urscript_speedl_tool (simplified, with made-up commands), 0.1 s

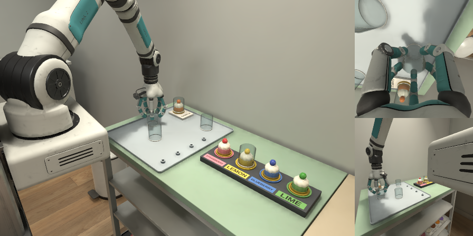R -110 524 1078, 0 100 0, -5 0 100, 52, tips 0 -34 147, 33 -11 147, 20 28 147, -20 27 147, -33 -11 147. Base. Camera 581, 0 45 89, 100 0 0

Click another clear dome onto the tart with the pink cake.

speedl(in_tool([0.000, 0.000, 0.000, 0.00, 0.00, 0.00]), a=5)
rq_move(199)
set_thumb([0.000, 0.029, -0.021])
set_index([-0.021, 0.011, -0.011])
set_middle([-0.011, -0.020, -0.013])
set_ring([0.020, -0.020, -0.021])
set_little([0.028, 0.012, -0.020])
set_base([0.000, 0.000, 0.00])
